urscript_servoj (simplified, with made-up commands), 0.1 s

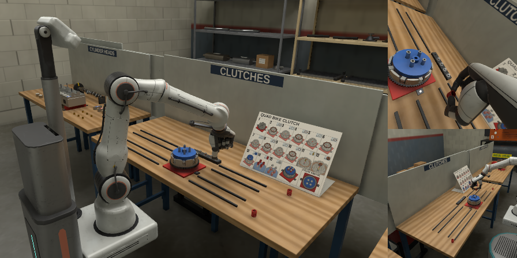R joints 15 3 113 25 52 -87, 586 -23 103, 0 -1 -100, 83 56 -1, 4, tips 25 48 154, 26 83 157, 9 64 89, -14 61 80, -31 60 72. Torso joints 389. Base. Camera -380 -932 755, 62 69 -36, 75 -66 2
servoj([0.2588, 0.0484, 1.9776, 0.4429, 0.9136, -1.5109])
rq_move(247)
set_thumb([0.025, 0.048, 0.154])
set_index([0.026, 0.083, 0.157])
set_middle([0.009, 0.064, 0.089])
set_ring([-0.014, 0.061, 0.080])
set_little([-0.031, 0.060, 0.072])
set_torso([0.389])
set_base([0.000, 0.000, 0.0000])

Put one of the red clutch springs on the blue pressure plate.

servoj([0.1496, -0.0052, 1.9954, 0.4144, 0.9511, -1.4828])
rq_move(255)
set_thumb([0.026, 0.058, 0.150])
set_index([0.028, 0.074, 0.152])
set_middle([0.009, 0.063, 0.089])
set_ring([-0.014, 0.061, 0.079])
set_little([-0.030, 0.059, 0.073])
set_base([0.000, 0.000, 0.0001])
